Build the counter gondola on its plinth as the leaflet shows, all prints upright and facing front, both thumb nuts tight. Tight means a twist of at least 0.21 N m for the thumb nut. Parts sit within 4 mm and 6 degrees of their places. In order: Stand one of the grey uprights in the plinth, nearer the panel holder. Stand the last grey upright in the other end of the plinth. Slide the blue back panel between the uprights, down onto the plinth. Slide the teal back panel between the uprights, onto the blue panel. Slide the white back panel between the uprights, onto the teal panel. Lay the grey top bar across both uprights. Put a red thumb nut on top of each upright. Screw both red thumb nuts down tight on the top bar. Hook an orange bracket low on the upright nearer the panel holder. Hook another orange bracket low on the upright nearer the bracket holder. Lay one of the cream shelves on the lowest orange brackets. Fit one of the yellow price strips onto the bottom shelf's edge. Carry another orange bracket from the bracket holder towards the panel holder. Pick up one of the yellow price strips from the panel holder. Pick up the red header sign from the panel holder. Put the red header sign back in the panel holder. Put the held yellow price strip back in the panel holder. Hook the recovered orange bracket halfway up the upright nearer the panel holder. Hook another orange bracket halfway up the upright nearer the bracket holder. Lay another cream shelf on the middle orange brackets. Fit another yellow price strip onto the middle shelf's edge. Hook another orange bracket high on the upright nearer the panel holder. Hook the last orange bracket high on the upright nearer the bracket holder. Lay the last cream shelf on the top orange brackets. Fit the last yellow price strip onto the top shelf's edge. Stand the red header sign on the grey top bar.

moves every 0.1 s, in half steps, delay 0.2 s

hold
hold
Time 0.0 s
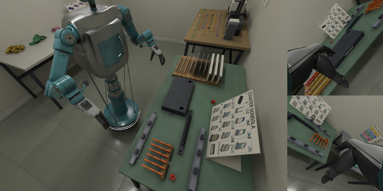C547 R436637337500600500580500440096t515488623i524605624m506606625e365626384 L521659492500600500420500560096t515512623i523394624m506394625e475643568

Li501500500
Li502500500m501500500
Li502500500m502500500
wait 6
Ri501500500
Ri502500500m501500500
Rm502500500
Rm502500500
hold
Ri501500500
hold
hold
B500499502
B500497507
B499495513
B499492519
B499489526
B499486533
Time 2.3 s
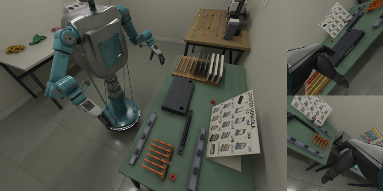C547 R441637337500600500582500443096t515488623i524605624m506606625e368626381 L519659495500600500418500557096t515512623i523394624m506394625e471643568

B499483538
B499481544
B498479549
B498477554
B499475559
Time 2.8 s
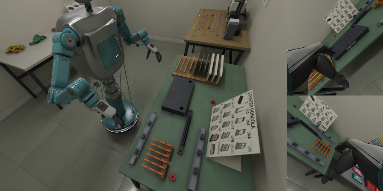C547 R461637335500600500591500458096t515488623i524605624m506606625e380626368 L510659505500600500409500542096t515512623i523394624m506394625e452643569

B499473564
B498471568
B498470571
B499469574
B499467576
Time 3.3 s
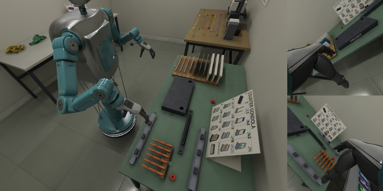C547 R491637341500600500599500483096t515488623i524605624m506606625e403626351 L494659518500600500401500517096t515512623i523394624m506394625e423643565

B498466578
B498466580
B499465582
B499465582
B499465582
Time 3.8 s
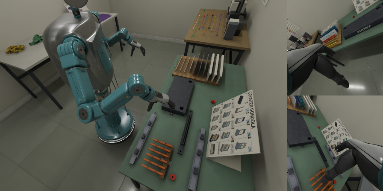C547 R520637355500600500599500511096t515488623i524605624m506606625e436626340 L474659526500600500401500489096t515512623i523394624m506394625e390643549

B499465582
B499466581
B498466579
B498467577
B499468575
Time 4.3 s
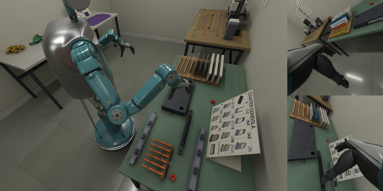C547 R547637380500600500591500542096t515488623i524605624m506606625e472626339 L450659528500600500409500458096t515512623i523394624m506394625e363643523

B499470572
B499471568
B498473564
B498474560
B498476556
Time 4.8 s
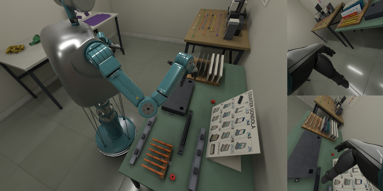C547 R564637407500600500576500565096t515488623i524605624m506606625e502626348 L430659523500600500424500435096t515512623i523394624m506394625e347643495

B499479550
B499481545
B499483540
B499486534
B499489527
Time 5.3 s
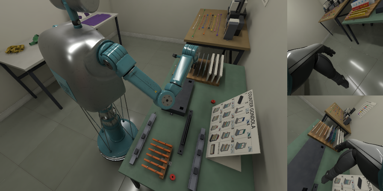C547 R570637429500600500562500578096t515488623i524605624m506606625e521626359 L417659517500600500438500422096t515512623i523394624m506394625e340643474

B499491521
B499493515
B499496508
hold
hold
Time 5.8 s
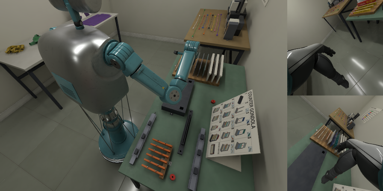C547 R571637437500600500556500583096t515488623i524605624m506606625e528626364 L412659514500600500444500417096t515512623i523394624m506394625e339643465

hold
hold
R493506491499496502500t500501500i500496501m500498500
R483512483499490504500t500507501i500490501m500493500
R470522467497482507500t500512501i500486501m500488500
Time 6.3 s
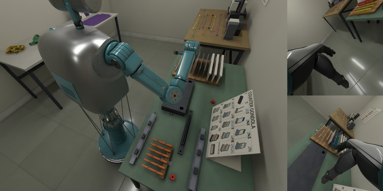C547 R570638436499600500555501584096t515489623i524603625m506605625e527626363 L412659514500600500444500417096t515512623i523394624m506394625e339643465

R454534452498474510500t500515501i500488500m500488500
R443542442498468512500t500513500i500490500m500488500
R435546435497466514500t500505500i500496500m500494500
R432546431496466516500t500504500i500497500m500495500
R431546429494464515500t500504500i500499500m500499500e449512455
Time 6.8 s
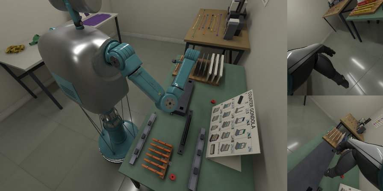C547 R558647423491600497534506594067t515506624i524587626m506589625e518629351 L412659514500600500444500417096t515512623i523394624m506394625e339643465

R431546429494464515500t500511500i500496500m500497500
R428546430496464516500t500501500i500499500m500499500
R428546430496464516500m500498500
R429544428494464515500
R429544428494464515500
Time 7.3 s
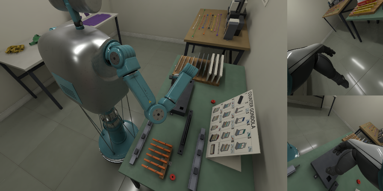C547 R539659403481597488500512599060t515510624i524584626m506587625e504631338 L412659514500600500444500417096t515512623i523394624m506394625e339643465

R428546430496464516500e456482458
R430548431496466516500e465468452
R432548431494466515500e468470460
R433546434494464515500e470480472
R434546436496464516500
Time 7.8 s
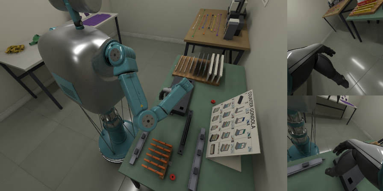C547 R519672382474593476464514592062t515509624i524585626m506586625e492626326 L412659514500600500444500417096t515512623i523394624m506394625e339643465

R438548438496464516500
R441548441494464515500
R444548444494464515500
R446550450495464513500
R449550453497466514500
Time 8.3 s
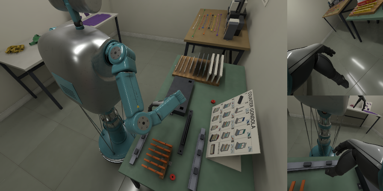C547 R504684366471589464436511576062t515509624i524585626m506586625e487622321 L412659514500600500444500417096t515512623i523394624m506394625e339643465

R454550457497466514500
R461550462495466513500
R467548468496468511500
R474540477498474510500
R482532485499480508500
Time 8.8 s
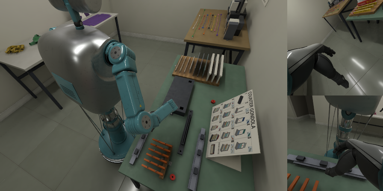C547 R493697355474584452415504552062t515509624i524585626m506586625e489622322 L412659514500600500444500417096t515512623i523394624m506394625e339643465

R489522489498486506500
R494512493499492504500
R496504499499496502500
R498502499
hold
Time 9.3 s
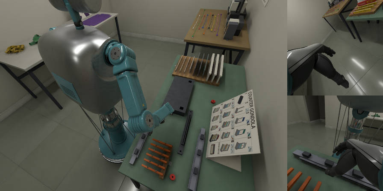C547 R490702352476582448409500542062t515509624i524585626m506586625e491625324 L412659514500600500444500417096t515512623i523394624m506394625e339643465

R500500500
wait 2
R499508502
R499518502
R499532502
R499542502
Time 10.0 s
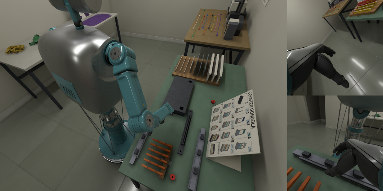C547 R490704352476582448409500542062t515509624i524585626m506586625e491626325 L412659514500600500444500417096t515512623i523394624m506394625e339643465

R499542502
R499538502
R499528502e492516514
R500516500
R500506500
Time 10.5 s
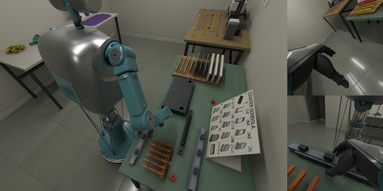C547 R490714352476582448409500542062t515509624i524585626m506586625e490631330 L412659514500600500444500417096t515512623i523394624m506394625e339643465

R500502500
hold
hold
Rt500505500i500495500m500495500
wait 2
Rt500504500i500495500m500495500
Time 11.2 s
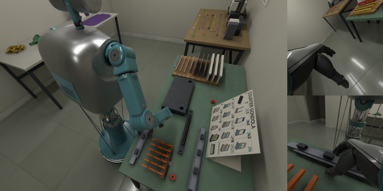C547 R490715352476582448409500542055t515512624i524581626m507583625e490631331 L412659514500600500444500417096t515512623i523394624m506394625e339643465

Rt500504500i500495500m500495500
Rt500504500i500495500m500495500
Rt500504500i500495500m499495500
Rt500504500i500494500m499495500
Rt500504500i500494500m499495500
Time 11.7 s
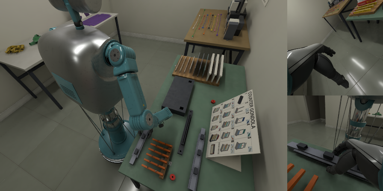C547 R490715352476582448409500542044t515517624i524574626m507577625e490631331 L412659514500600500444500417096t515512623i523394624m506394625e339643465

Rt500504500i500497500m500495500
Rt500499500i500500499m500495500
Rm500495500
Rt500505499i499495499m500499500
Rt501517497i499490499m499494498
Rt502526493i498486497m499490496
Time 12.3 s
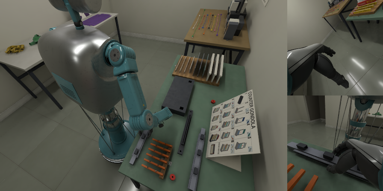C547 R490715352476582448409500542037t515519624i524571625m507571625e490631331 L412659514500600500444500417096t515512623i523394624m506394625e339643465

Rm499489497
Rt502518496i499489498m500492498
Ri499488497
R500494500
R500482500t501518496
R500460500t502520495m499492497
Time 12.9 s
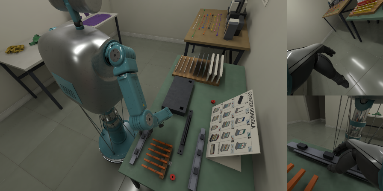C547 R490714352476582448409500542034t515521624i524570625m507571625e490631331 L412659514500600500444500417096t515512623i523394624m506394625e339643465

R500438500t503523494i499487497m499490497
R503426503501504496500t503525493i498486496m499489496
R509434510503508493500t504527492i498485496m500488496
R519446518505512487500
R528452528508518484500
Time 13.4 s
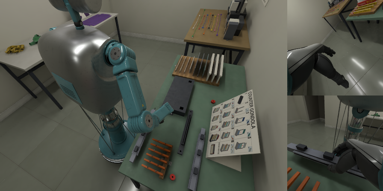C547 R491698354478584450411503545034t514522624i523570625m506571625e489623323 L412659514500600500444500417096t515512623i523394624m506394625e339643465

R537452538510522478500e481488488
R546452548511524476500
R554450555512526475500
R561450560512526475500
R563448565511524476500
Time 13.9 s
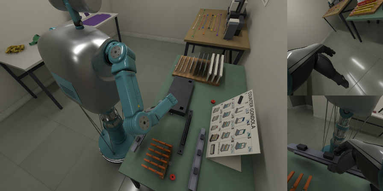C547 R503686367487592463425515564034t515522624i523570625m507570625e486620320 L412659514500600500444500417096t515512623i523394624m506394625e339643465

R566450568511524476500
R568452569509522476500
R568454569509522476500e532524527
R567456571510522478500
R567458572510520478500
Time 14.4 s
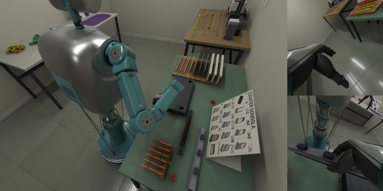C547 R520674384500596473442522579033t515522624i523570625m507571625e493624325 L412659514500600500444500417096t515512623i523394624m506394625e339643465

R569460571510520478500
R571462572510520478500
R571462572510520480500
R570462574510520478500e551508547
R570464574510520478500e545508549
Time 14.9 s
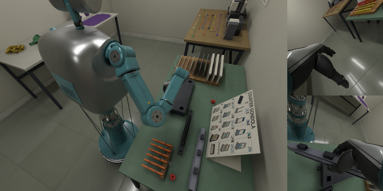C547 R540663405515597481465523591033t515522624i523570625m507570625e506627335 L412659514500600500444500417096t515512623i523394624m506394625e339643465

R568466573510520478500e547504552
R570468574510520478500e546502554
R571470576510520478500e543502557
R570470576510520478500e539502560
R570472574511522476500e534502562
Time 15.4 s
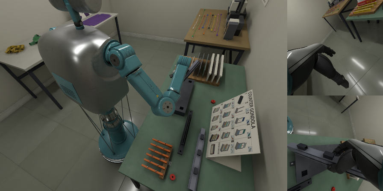C547 R558656424529595485485520597033t516522624i523570625m507570625e518628350 L412659514500600500444500417096t515512623i523394624m506394625e339643465

R571474576512522475500t502526492m499489496e528504566
R571476576512522475500e522506572
R570480576512522475500
R570484576512524475500
R566488574513524473500
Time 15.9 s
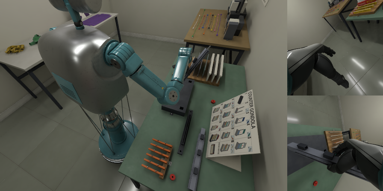C547 R577649444545588487509511599033t516522624i523571626m506570625e525629368 L412659514500600500444500417096t515512623i523394624m506394625e339643465

R561490570511524472500
R554496561511524472500
R548502555513524473500t501525493i499484496
R537508544512522475500
R527508536509518478500
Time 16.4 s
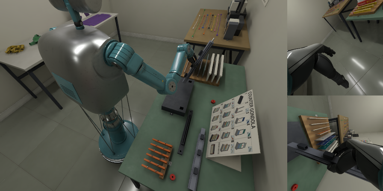C547 R594647462561577483532495595033t516522624i524570626m506570625e525631387 L412659514500600500444500417096t515512623i523394624m506394625e339643465

R518516526506514483500
R513528518505510487500
R506534511503506493500
R500528504
R498516499
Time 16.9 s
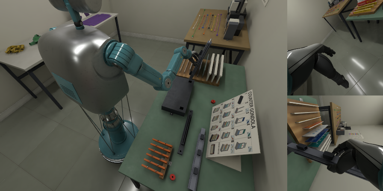C547 R599653468569569479543484589034t516522624i525570626m506570625e520634395 L412659514500600500444500417096t515512623i523394624m506394625e339643465

R498508499
hold
hold
hold
hold
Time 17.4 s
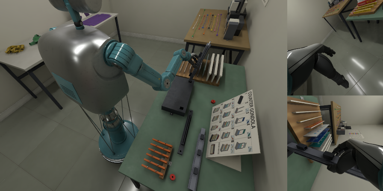C547 R599655468569569479542484589034t516522624i525570626m506570625e520634395 L412659514500600500444500417096t515512623i523394624m506394625e339643465

R501498498503498499500
R501502496504496500500
R501508496502496501500
R501512496
R503508493496498499500
